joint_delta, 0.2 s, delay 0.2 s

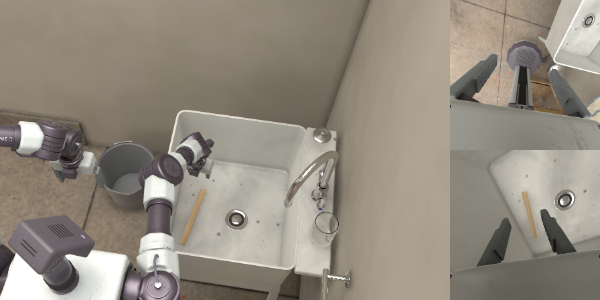R joints 84 -15 133 51 41 15 51, 662 -201 233, 18 -3 -98, -17 -99 0, 58. L joints 147 17 -126 124 -46 36 -166, 395 94 595, 0 0 -100, 0 -100 0, 104. Torso joints 758. Camera -262 -376 2008, 50 5 -86, 14 -99 3

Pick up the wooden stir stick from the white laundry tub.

R504499500504501500499500 L503501500499499505498500 T457
